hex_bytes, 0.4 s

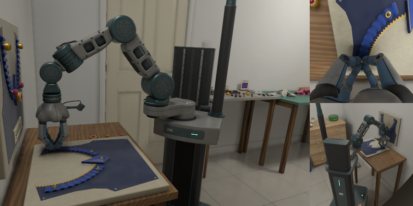R -348 351 763, 0 100 0, -36 0 -93, 9, tips 0 -13 158, 15 0 157, 0 15 158, -12 0 156. Base. Camera 400, 1 22 97, 100 -6 0

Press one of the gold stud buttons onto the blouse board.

8028027DB800800800FFF800800800800800800800800800800800800800800800
